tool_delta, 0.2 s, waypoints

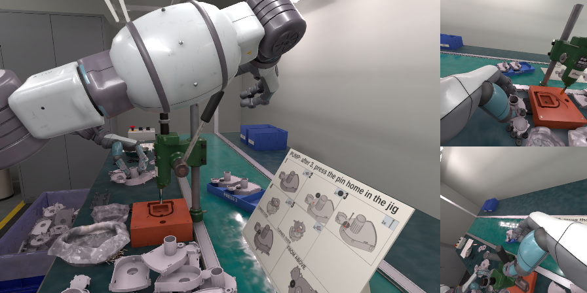R 31 29 712, -64 42 64, 77 36 53, 72, tips 21 11 153, 30 104 155, 6 104 154. L -316 330 999, 35 78 -52, -87 7 -49, 20, tips 22 -39 153, 33 -78 154, 9 -80 154. Base. Camera 1231, 0 23 97, 100 -1 0

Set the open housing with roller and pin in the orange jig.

R500500500500500500499t500499500i500500500m500500500 L549503522517499489485t501480494i499510498m499510496 B500500500
